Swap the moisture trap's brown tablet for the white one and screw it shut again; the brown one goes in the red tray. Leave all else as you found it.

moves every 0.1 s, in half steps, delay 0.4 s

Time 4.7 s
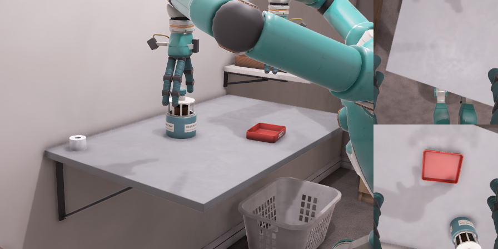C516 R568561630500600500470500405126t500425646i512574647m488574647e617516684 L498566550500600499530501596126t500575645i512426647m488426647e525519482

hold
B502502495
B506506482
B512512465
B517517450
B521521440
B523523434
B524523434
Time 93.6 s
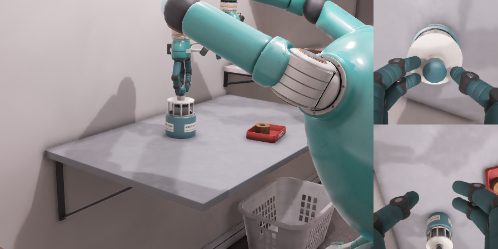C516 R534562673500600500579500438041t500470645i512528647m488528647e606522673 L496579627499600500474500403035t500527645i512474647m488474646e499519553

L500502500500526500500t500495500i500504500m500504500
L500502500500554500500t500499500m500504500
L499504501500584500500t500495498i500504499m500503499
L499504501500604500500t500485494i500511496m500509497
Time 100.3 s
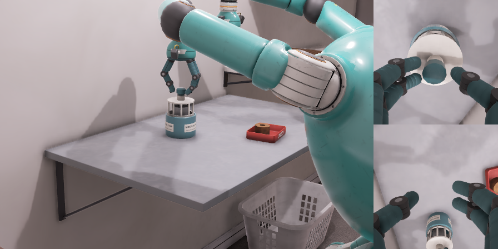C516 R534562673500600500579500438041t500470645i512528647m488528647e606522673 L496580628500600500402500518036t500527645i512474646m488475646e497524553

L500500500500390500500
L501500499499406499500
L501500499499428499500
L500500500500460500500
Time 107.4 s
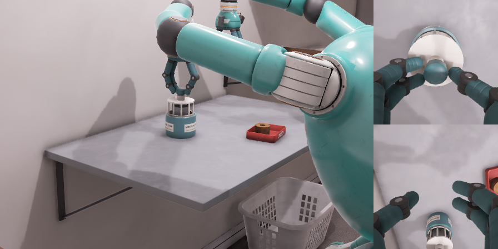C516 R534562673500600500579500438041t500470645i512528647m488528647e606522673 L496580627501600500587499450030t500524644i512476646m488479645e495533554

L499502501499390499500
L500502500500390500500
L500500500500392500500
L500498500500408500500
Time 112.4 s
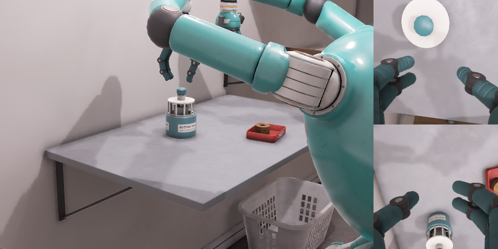C516 R533562673500600500579500438041t500470645i512528647m488528647e606522673 L494567612500600500588500452059t500539646i512462647m488463647e490526542

Lm500499500
hold
hold
hold
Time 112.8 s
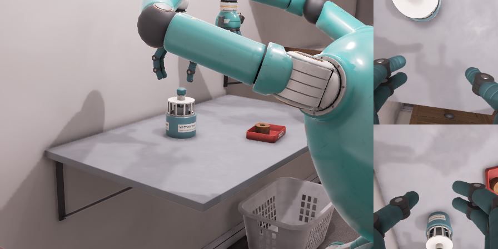C516 R534562673500600500579500438041t500470645i512528647m488528647e606522673 L493564600500600500588500452073t500546645i512456647m488456647e486524529

hold
hold
hold
hold
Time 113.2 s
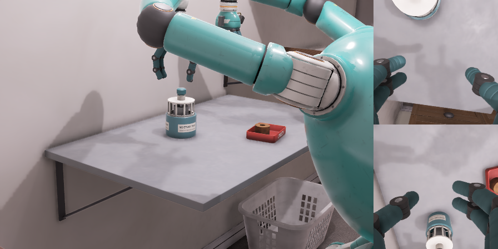C516 R534562673500600500579500438041t500470645i512528647m488528647e606522673 L493564600500600500588500452073t500546645i512456647m488455647e486524528

hold
hold
hold
hold
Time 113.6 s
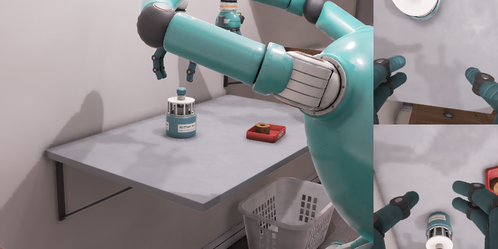C516 R534562673500600500579500438041t500470645i512528647m488528647e606522673 L493564600500600500588500452073t500546645i512456647m488455647e486524528

done
